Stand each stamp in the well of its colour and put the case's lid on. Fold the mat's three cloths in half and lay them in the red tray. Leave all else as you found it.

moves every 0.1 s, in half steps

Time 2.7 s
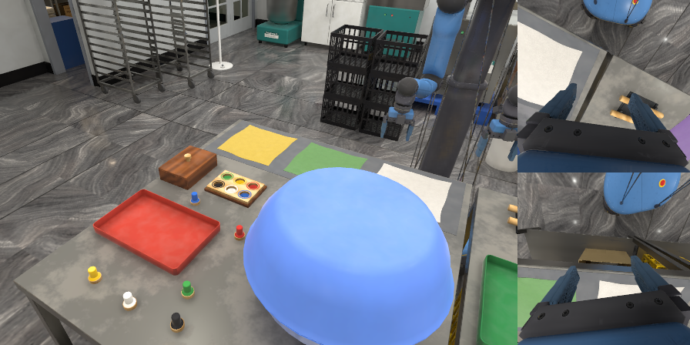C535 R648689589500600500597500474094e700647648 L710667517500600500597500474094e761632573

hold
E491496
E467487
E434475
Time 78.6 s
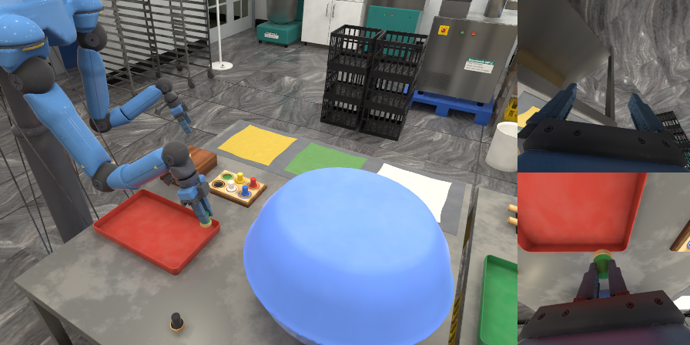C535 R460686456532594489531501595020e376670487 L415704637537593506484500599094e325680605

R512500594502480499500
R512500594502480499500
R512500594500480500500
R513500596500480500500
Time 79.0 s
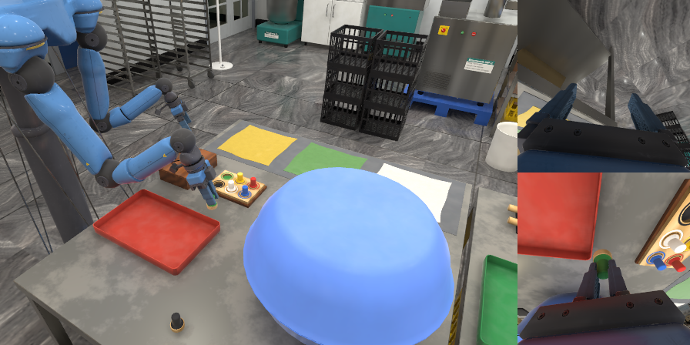C535 R463686480533594494515501599020e375671494 L415704637537593506484500599094e325680605

R513498596502480499500
R512498594502480499500
R512500594500480500500
R512500594500480500500
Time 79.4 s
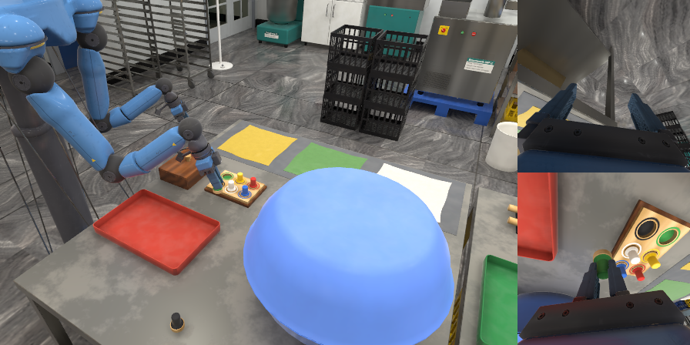C535 R466686501534594499499501600020e377671501 L415704637537593506484500599094e325680605

R512498594502480499500
R513498596502480499500
R513500596500482500500
R512500592500482500500
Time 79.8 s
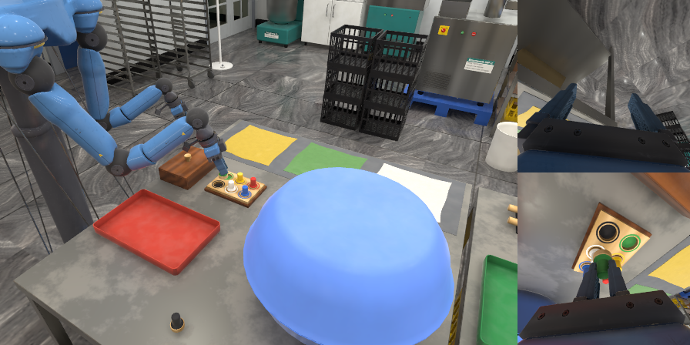C535 R469686523534594504485501599020e379669508 L415704637537593506484500599094e325680605

R510506587500480500500
R509514574502482499500
R505528546502490499500
R504542520
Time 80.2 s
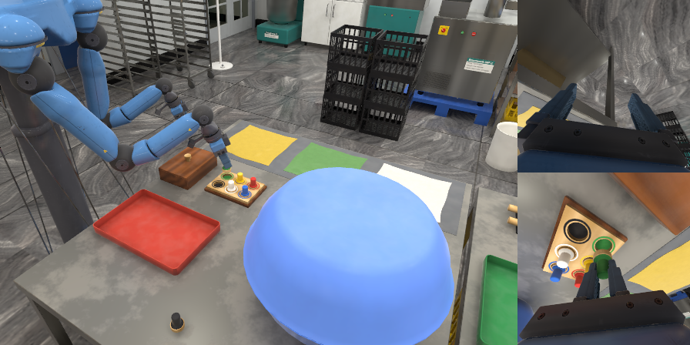C535 R471690536533594508475500597020e381668513 L415704638537593506484500599094e325680605

R502542506
R500532500
R498516501
hold
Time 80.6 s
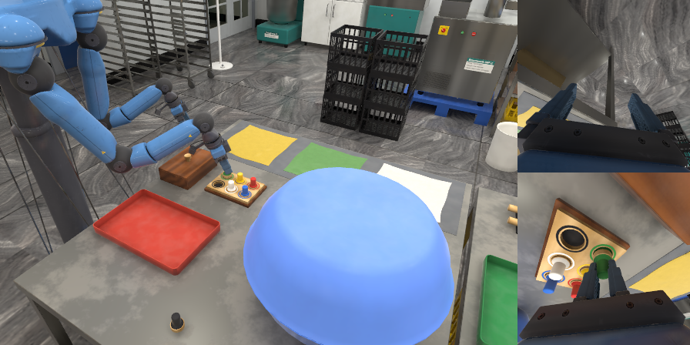C535 R471697537533594509475500597020e379669513 L415704637537593506484500599094e325680605

hold
hold
R500502500
R500504500
R500508500
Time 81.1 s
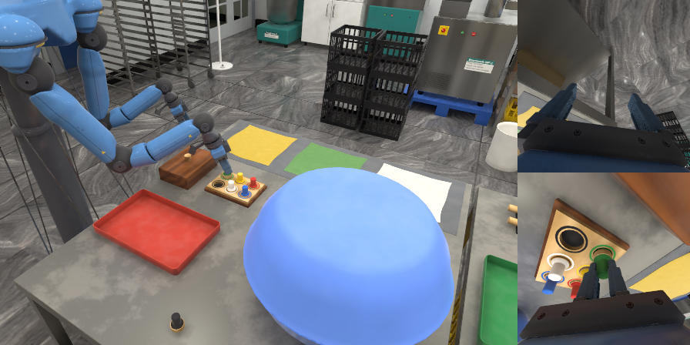C535 R471698537533594508475500597020e378669513 L415704637537593506484500599094e325680605

R500510500
R500512500
R500510500
R500506500
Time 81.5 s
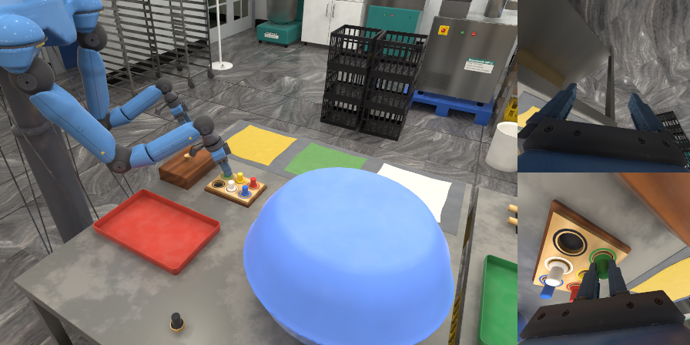C535 R471700537533594508475500597020e378669513 L415704637537593506484500599094e325680605

hold
hold
R499502498500500500516
hold
hold
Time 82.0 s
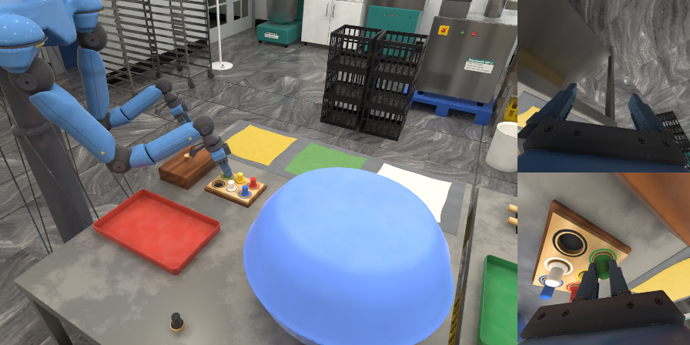C535 R471700537533594508475500597030e378669513 L415704637537593506484500599094e325680605

R500500500
hold
hold
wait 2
R500480500
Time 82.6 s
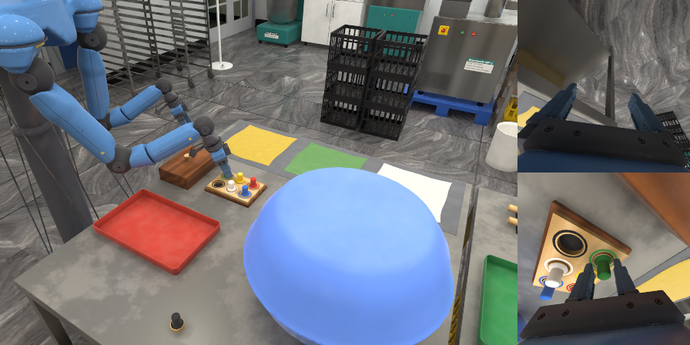C535 R471701537533594508475500597036e378669513 L415704637537593506484500599094e325680605

R499460498
R499448490
R497448476500504500500
R494464448500512500500
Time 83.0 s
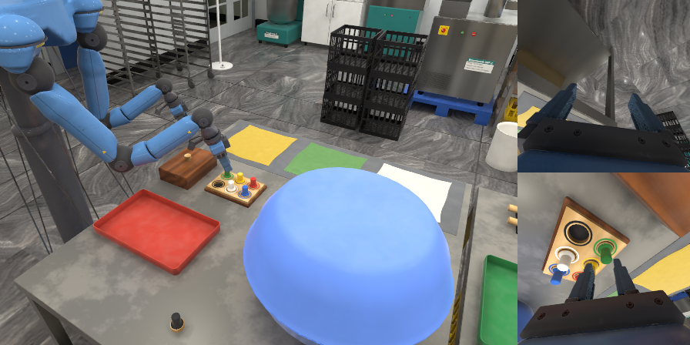C535 R471690534534594508476500597036e380668512 L415704637537593506484500599094e325680605

R490484420500518500500
R487498404500520500500
R486502400500522500500
R486502398501522502500
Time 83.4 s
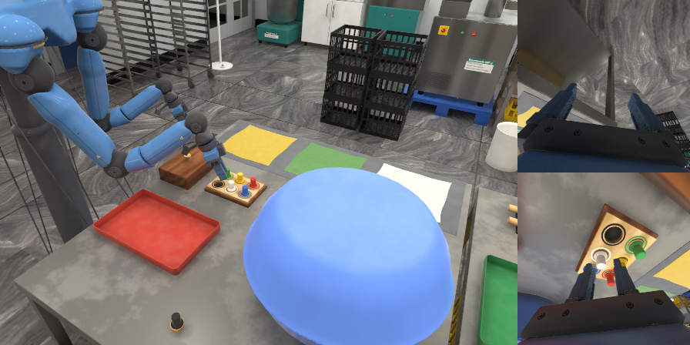C535 R468689514535594503491500600036e377670506 L415704637537593506484500599094e325680605

R486500400499522502500
R488500399498522501500
R488502399500522500503
R486502400500520500500
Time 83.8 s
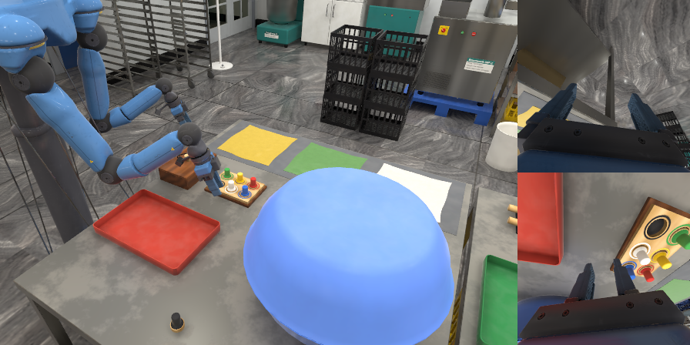C535 R465689492534594498508500600036e375671499 L415704637537593506484500599094e325680605

R486500400498520501500
R486500400498522501500
R486502400500522500500
R486502400499522498500
